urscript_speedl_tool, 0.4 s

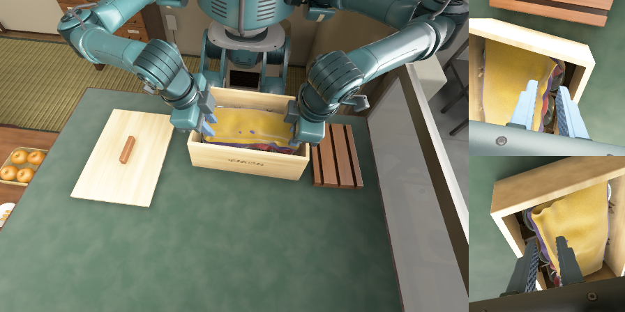R -46 465 366, 34 93 14, 15 -20 97, 23. L 147 463 339, -5 98 20, -14 19 -97, 24. Base. Camera 1342, 2 85 52, 100 -2 0

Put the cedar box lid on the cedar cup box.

speedl(in_tool([0.057, -0.007, -0.056, 0.32, 0.02, 0.30]), a=5) # right
rq_move(200) # right
speedl(in_tool([0.056, 0.066, -0.057, -0.14, -0.04, -0.14]), a=5) # left
rq_move(178) # left
set_base([0.000, 0.000, 0.000])
